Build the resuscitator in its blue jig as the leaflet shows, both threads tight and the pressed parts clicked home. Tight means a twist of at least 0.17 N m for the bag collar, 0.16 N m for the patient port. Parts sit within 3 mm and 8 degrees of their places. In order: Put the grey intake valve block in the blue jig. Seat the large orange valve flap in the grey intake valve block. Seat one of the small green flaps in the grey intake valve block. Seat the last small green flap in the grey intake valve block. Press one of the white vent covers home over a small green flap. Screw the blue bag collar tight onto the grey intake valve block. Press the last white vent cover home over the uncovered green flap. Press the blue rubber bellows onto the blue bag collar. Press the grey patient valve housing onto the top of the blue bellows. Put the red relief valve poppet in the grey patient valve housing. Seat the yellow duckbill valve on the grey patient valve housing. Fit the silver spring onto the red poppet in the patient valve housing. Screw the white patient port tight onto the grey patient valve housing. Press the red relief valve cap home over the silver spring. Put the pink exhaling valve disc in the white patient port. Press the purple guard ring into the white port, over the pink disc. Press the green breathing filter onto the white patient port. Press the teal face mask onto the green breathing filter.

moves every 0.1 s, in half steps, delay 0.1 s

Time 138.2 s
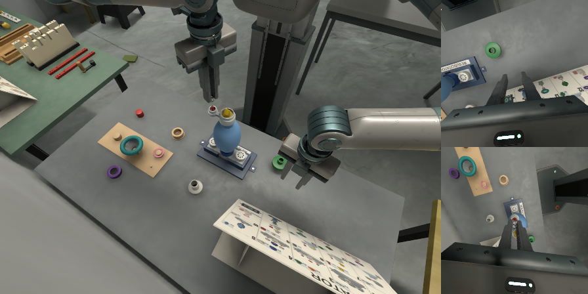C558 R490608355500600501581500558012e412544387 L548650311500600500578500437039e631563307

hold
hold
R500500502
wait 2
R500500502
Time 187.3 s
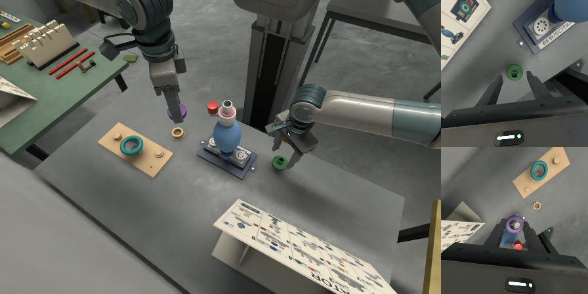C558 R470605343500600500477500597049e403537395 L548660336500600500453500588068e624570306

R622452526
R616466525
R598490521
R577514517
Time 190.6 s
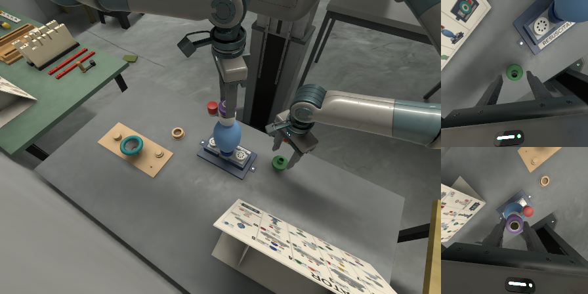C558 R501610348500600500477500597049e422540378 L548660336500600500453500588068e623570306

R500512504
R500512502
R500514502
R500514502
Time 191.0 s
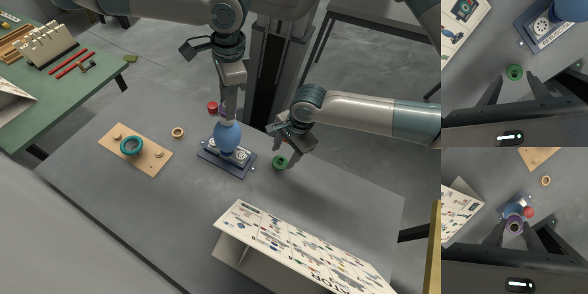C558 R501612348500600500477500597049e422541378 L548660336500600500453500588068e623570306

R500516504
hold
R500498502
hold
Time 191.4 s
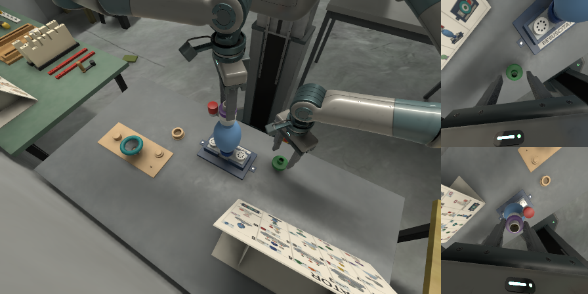C558 R501612348500600500477500597049e422541378 L548660336500600500453500588068e623570306

hold
hold
hold
R500500504
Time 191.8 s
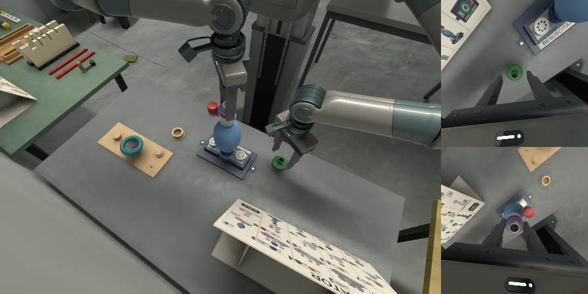C558 R501612348500600500477500597049e422541378 L548660336500600500453500588068e623570306

R500500504500500500514
R500500504500500500510 L500508502
L500526502
L500540504
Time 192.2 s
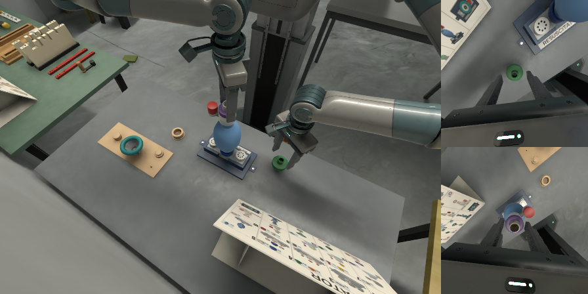C558 R501612348500600500477500597059e422541378 L548662336500600500453500588068e623570306

L502548504
R500492502 L502544504
R500486502 L502538504
R500480502 L500528504
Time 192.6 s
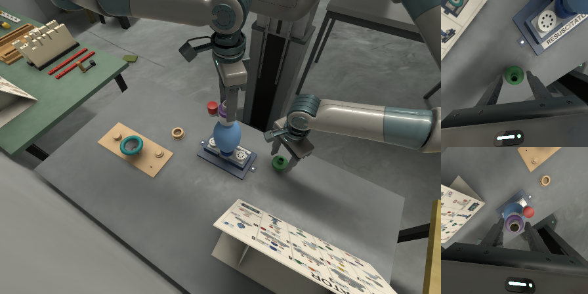C558 R501612348500600500477500597059e422541378 L548669336500600500453500588068e623574307

R500478504 L500518504
R500480504 L498508502
hold
hold
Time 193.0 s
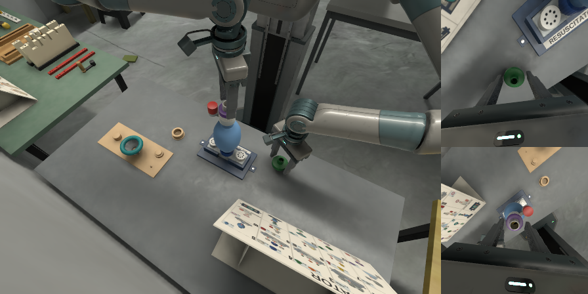C558 R501609348500600500477500597059e422539378 L548672337500600500453500588068e622576308

L500498502500500500460
L500498502500500500460
L500498502500500500460
L500498502500500500490
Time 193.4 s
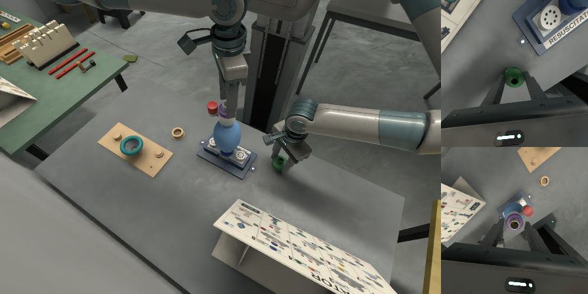C558 R501608348500600500477500597059e422539378 L548672337500600500453500588054e622576308

L500498502500500500490
L500498502500500500490
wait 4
R484484502 L498476502
R463472504 L496450500
R429462504 L489414495
R399466507 L481390492
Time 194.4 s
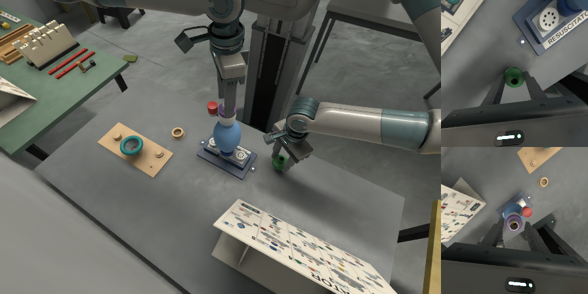C558 R499607348500600500477500597059e420538379 L548669336500600500453500588054e623574307

R376480508 L471376489
R366496509500500500506 L465370486
R364514507 L460370483e463434470
R367530505500500500509 L455370485e455426467
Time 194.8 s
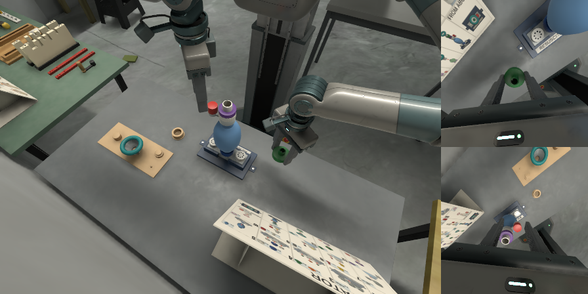C558 R477603350500600500477500597065e403536396 L543647334500600500453500588054e620562302

R371544506 L451372487
R374556508500500500509 L447372490
R378566509 L442374494
R384574507500500502510 L438376497
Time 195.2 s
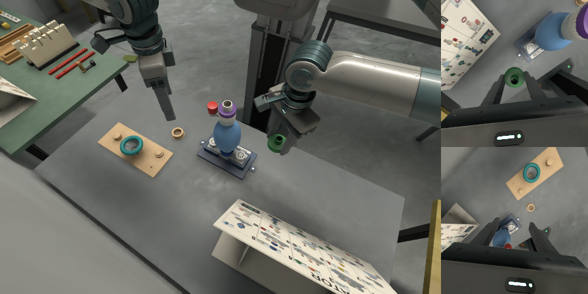C558 R458609350501600500477500597083e395540407 L536628331500600500453500588054e614553299

R389580506e469536563 L432380500
R395586506500500502504e473536559 L427384508
R399594507 L419392519
R405598506 L414402533
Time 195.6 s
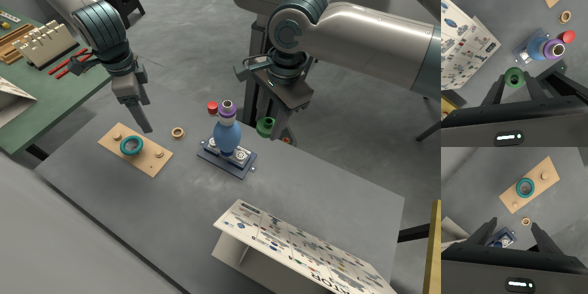C558 R439623351501600501477499597097e389546419 L524608331500600500453500588054e601542295

R409602506 L410424548
R413604504 L413448561e377462502
R423602504498500502500 L422482570e380480509
R433598505 L436508569
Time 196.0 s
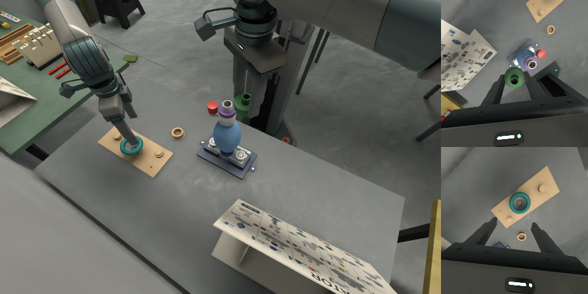C558 R423640352501600501476499597097e387554426 L510594338500600500453500588054e581533294

R451582503 L458526556
R468562502 L478532536
R484536500 L492524517
hold
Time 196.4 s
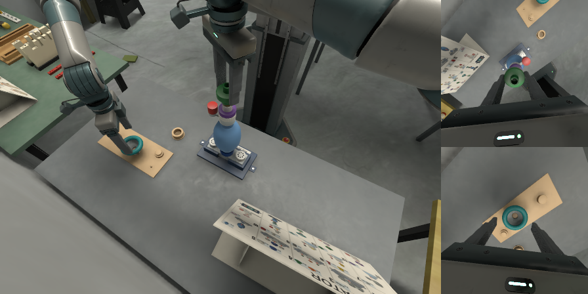C558 R413655353501600501476500597097e387561429 L500597348501600500453500588054e567533296

hold
hold
hold
hold
hold
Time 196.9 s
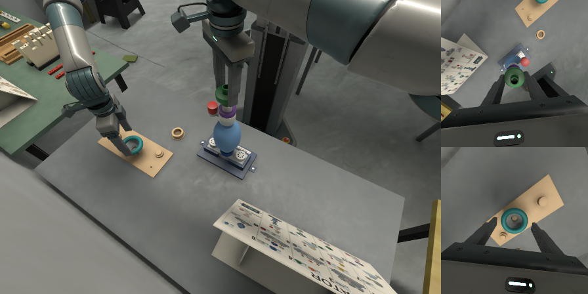C558 R412658353500600500476500597097e387562429 L500598349500600500453500588054e566535296

R504496498 L506498501
R506496499
hold
hold
hold
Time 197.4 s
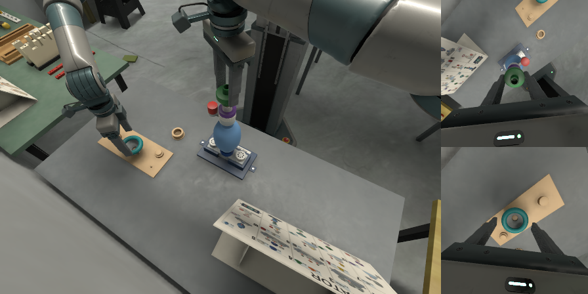C558 R413657352500600500476500597097e387562429 L501598349500600500453500588054e567535296

hold
L502500500
L502504498
L502508498
L502510500
L502512500
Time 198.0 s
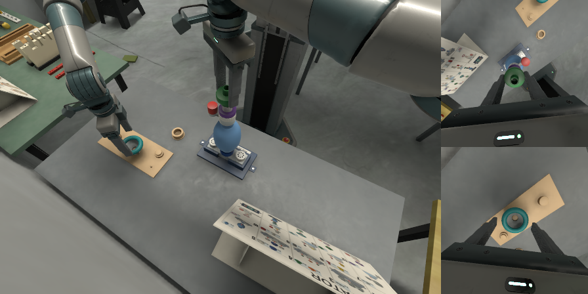C558 R413657352500600500476500597097e387562429 L501599348500600500453500588054e567536296

L502512502
L502512502
L502510500
L502510500
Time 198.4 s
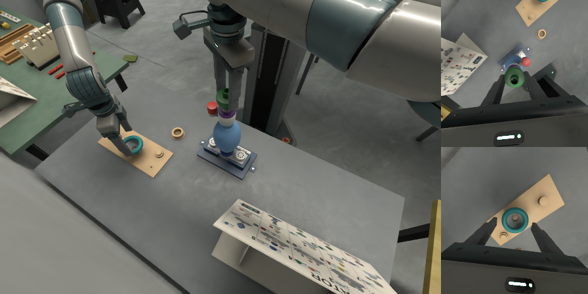C558 R413657352500600500476500597097e387562429 L501601348500600500453500588054e567537296

L502510500
L502512502
L502512502
L502510502
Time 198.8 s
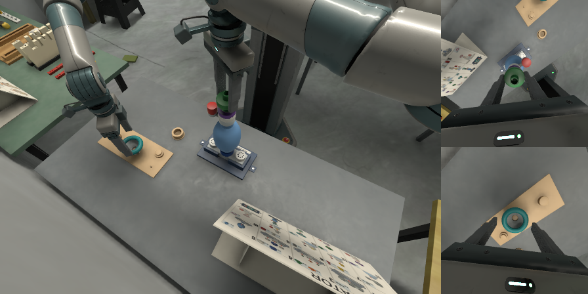C558 R413657352500600500476500597097e387562429 L501603348500600500453500588054e567538296

L502510500
L502512500
L502514500
L502516500
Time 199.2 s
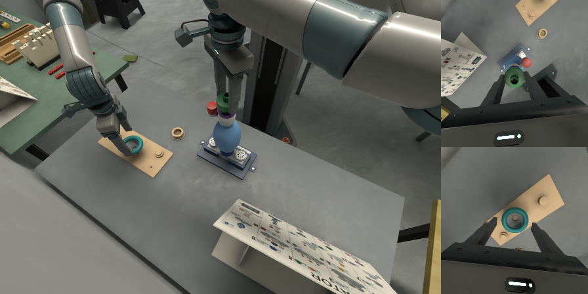C558 R413657352500600500476500597097e387562429 L501604348500600500453500588054e567539296

L502500500
hold
hold
hold
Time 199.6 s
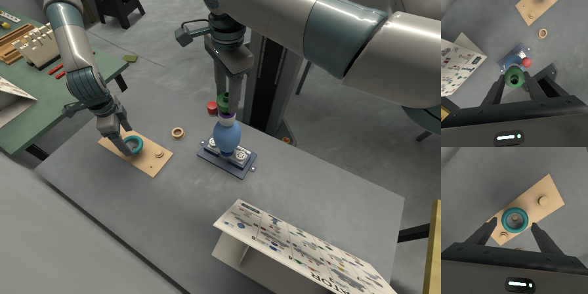C558 R413658352500600500476500597097e387563429 L501604348500600500453500588054e567540296

L502500502
hold
L502500500500500500514
R500510502 L502500500500500500511
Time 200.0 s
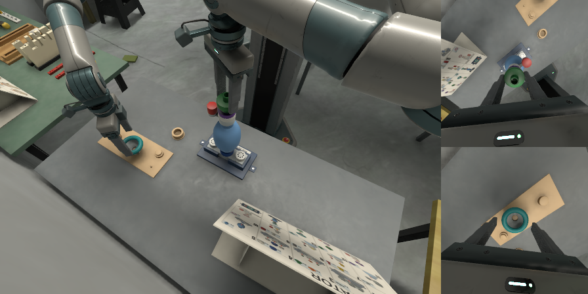C558 R413657352500600500476500597097e387562429 L501604348500600500453500588054e567539296

R500528502
R502538504 L502498502
R502538504
R502528504 L502484502
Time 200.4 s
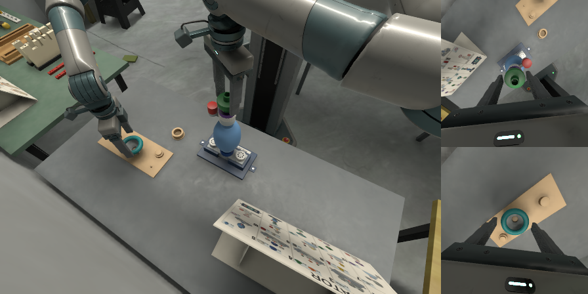C558 R412661352500600500476500597097e388564429 L501605348500600500453500588065e567540296

R500518502 L502466502
L502462502
hold
hold
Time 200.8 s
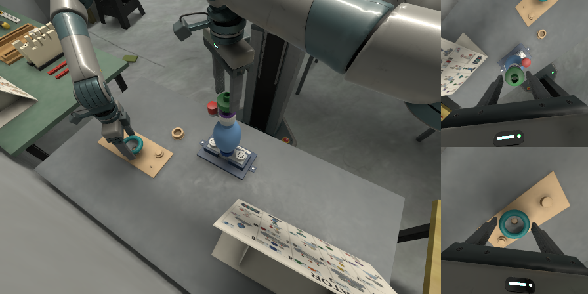C558 R412665353500600500476500597097e389566429 L501601348500600500453500588065e567537296

R502500500500500500460
R502500500500500500460 L502498500
R502498500500500500490
R502498502500500500490
